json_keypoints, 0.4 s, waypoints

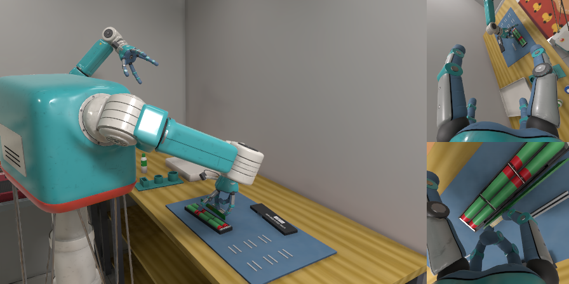R 453 -187 52, -17 6 -98, 98 -12 -18, 67, tips 0 -98 106, 19 0 124, 0 -17 79, -19 0 125. L 460 298 507, 14 -81 -57, -97 0 -25, 126, tips 0 73 123, 73 0 123, 0 -73 123, -73 0 123. Camera -359 -981 619, 67 69 -27, 72 -69 1
{"right": {"points": [473.9, -193.9, 170.0, 410.9, -181.6, 59.7, 495.9, -192.4, 44.3], "thumb": [0.0, -97.5, 105.7], "index": [18.8, 0.0, 124.0], "middle": [0.0, -17.0, 79.0], "ring": [-19.5, 0.0, 124.7]}, "left": {"points": [442.2, 394.2, 576.0, 388.7, 297.7, 489.1, 530.3, 297.4, 525.1], "thumb": [0.0, 72.7, 123.1], "index": [72.8, 0.0, 123.1], "middle": [0.0, -72.8, 123.1], "ring": [-72.8, 0.0, 123.1]}}

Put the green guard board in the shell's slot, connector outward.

{"right": {"points": [469.3, -195.1, 161.9, 406.6, -182.7, 51.6, 490.8, -193.5, 36.2], "thumb": [0.0, -98.0, 105.2], "index": [6.3, 0.0, 118.4], "middle": [0.0, -17.0, 78.9], "ring": [-6.6, 0.0, 119.5]}, "left": {"points": [442.3, 393.2, 575.7, 389.2, 296.3, 488.8, 530.8, 296.8, 524.7]}}
